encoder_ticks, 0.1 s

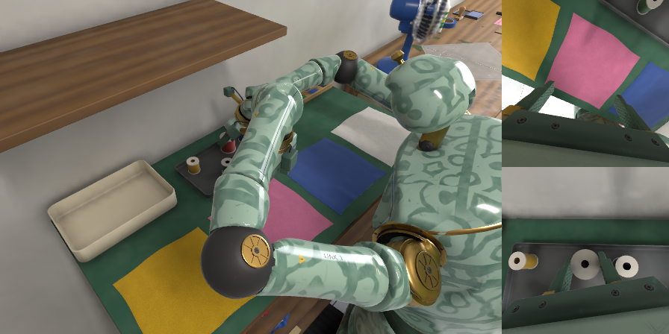R joints 128 12 -99 82 -133 89 -133, 711 -21 848, 55 0 -84, 1 -100 1, 46. L joints 151 43 -95 119 164 -117 115, 453 165 949, 0 0 -100, 0 -100 0, 110. Torso joints 91. Base. Camera 229 608 1480, 38 -61 -69, -85 -53 0
3502,2183,918,2980,533,3062,532,46,3771,2542,965,3397,3911,713,3356,110,91,0,0,2048

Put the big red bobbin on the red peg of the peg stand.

3527,2180,925,2966,555,3077,507,42,3772,2542,965,3397,3911,713,3356,110,91,0,0,2048
